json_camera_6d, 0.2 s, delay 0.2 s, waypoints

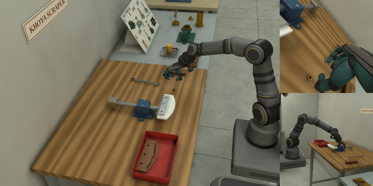R 173 -66 1563, 6 77 63, -96 -12 24, 20, tips 14 17 91, 14 62 91, 5 36 62. Base. Camera 1023, -6 -77 -63
{"arm": {"position": [0.173, -0.066, 1.563], "rotation": [-0.265, 0.623, -0.736, -0.962, -0.123, 0.242], "gripper": 0.020, "thumb": [0.014, 0.017, 0.091], "index": [0.014, 0.062, 0.091], "middle": [0.005, 0.036, 0.062]}, "base": [0.000, 0.000, 0.000]}

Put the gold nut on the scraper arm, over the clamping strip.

{"arm": {"position": [0.178, -0.034, 1.599], "rotation": [-0.275, 0.619, -0.735, -0.960, -0.139, 0.242], "gripper": 0.021, "thumb": [0.014, 0.017, 0.091], "index": [0.014, 0.062, 0.092], "middle": [0.005, 0.036, 0.062]}, "base": [0.000, 0.000, 0.000]}
